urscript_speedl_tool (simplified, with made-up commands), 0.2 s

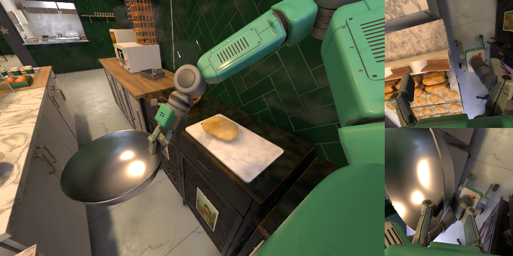R -108 297 296, -48 79 -37, 62 61 49, 3. L -467 213 83, 0 100 0, 81 0 59, 116. Base. Head -36 36. Camera 1428, 0 59 81, 100 0 0

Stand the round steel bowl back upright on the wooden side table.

right: speedl(in_tool([0.000, 0.001, -0.001, 0.00, 0.00, 0.00]), a=5)
right: rq_move(255)
left: speedl(in_tool([0.000, 0.002, 0.000, 0.00, 0.00, 0.00]), a=5)
left: rq_move(0)
set_base([-0.324, 0.000, 0.01])
set_head([0.00, 0.00])
